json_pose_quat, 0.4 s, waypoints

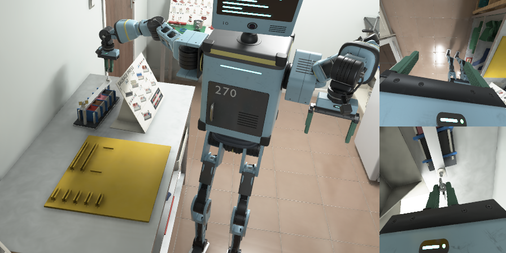R -230 -795 184, -2 1 -100, 10 -100 -1, 17. L 479 354 506, 0 0 -100, 0 -100 0, 110. Base. Camera 1564 244 1130, -81 -24 -54, -33 94 7
{"right": {"position": [-0.230, -0.795, 0.184], "rotation": [0.003, -0.999, -0.049, 0.008], "gripper": 0.017}, "left": {"position": [0.479, 0.354, 0.506], "rotation": [0.000, 1.000, 0.001, 0.000], "gripper": 0.110}, "base": [0.000, 0.000, 0.000]}

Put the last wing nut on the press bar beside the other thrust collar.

{"right": {"position": [-0.219, -0.793, 0.178], "rotation": [-0.033, -0.998, -0.049, 0.009], "gripper": 0.000}}
